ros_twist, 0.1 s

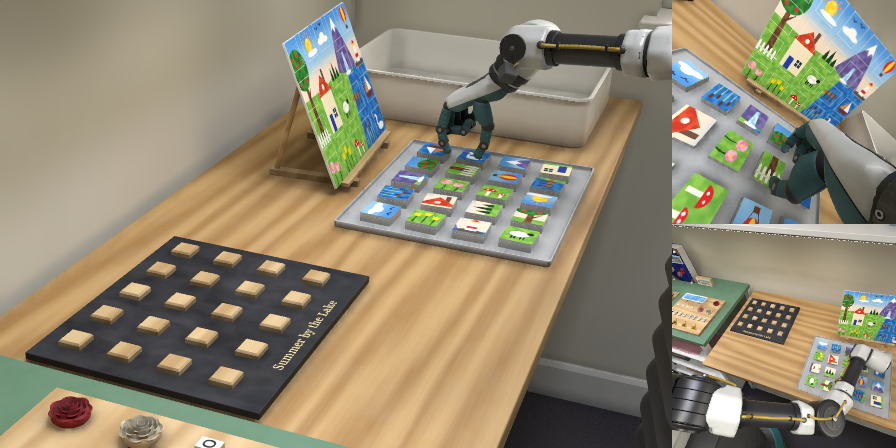R 419 -663 58, 0 0 -100, 97 -23 0, 25, tips 15 19 124, 16 74 125, 6 43 73, -10 40 65, -21 39 59. Base. Camera 349 1041 686, 15 -90 -42, -98 -18 3

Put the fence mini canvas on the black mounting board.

twist: {linear: {x: 0.000, y: 0.000, z: 0.000}, angular: {x: 0.00, y: 0.00, z: 0.00}}
gripper: {position: 0.036}
thumb: {thumb_x: 0.000, thumb_y: 0.000, thumb_z: 0.000}
index: {index_x: 0.000, index_y: 0.000, index_z: 0.000}
middle: {middle_x: 0.000, middle_y: 0.000, middle_z: 0.000}
ring: {ring_x: 0.000, ring_y: 0.000, ring_z: 0.000}
little: {little_x: 0.000, little_y: 0.000, little_z: 0.000}
cmd_vel: {linear: {x: 0.000, y: 0.000}, angular: {z: 0.00}}
